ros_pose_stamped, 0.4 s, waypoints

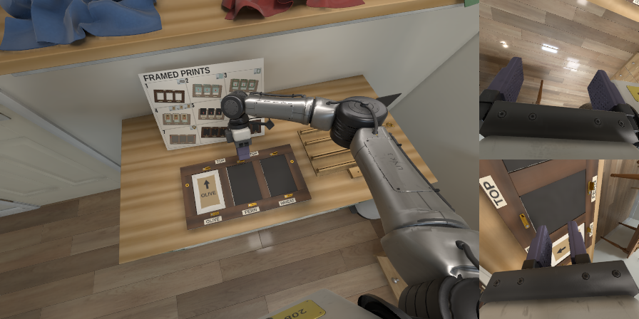R 479 -128 936, -59 7 -80, -80 9 60, 26. L 220 380 1282, 0 0 -100, 0 -100 0, 94. Base. Head -20 66. Camera 216 -20 1522, 38 -14 -91, -34 -94 0
right_pose: {position: {x: 0.4787, y: -0.1280, z: 0.9357}, orientation: {x: 0.634, y: -0.706, z: -0.234, w: 0.209}}
right_gripper: {position: 0.0261}
left_pose: {position: {x: 0.2197, y: 0.3805, z: 1.2823}, orientation: {x: -1.000, y: 0.000, z: 0.000, w: 0.000}}
left_gripper: {position: 0.0940}
base: {forward: 0.0000, left: 0.0000, turn_left: 0.000}
head: {pan: -0.348, tilt: 1.151}

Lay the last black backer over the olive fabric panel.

right_pose: {position: {x: 0.4839, y: -0.2644, z: 0.9800}, orientation: {x: 0.651, y: -0.726, z: -0.167, w: 0.150}}
left_pose: {position: {x: 0.2197, y: 0.3798, z: 1.2819}, orientation: {x: -1.000, y: 0.000, z: 0.000, w: 0.000}}
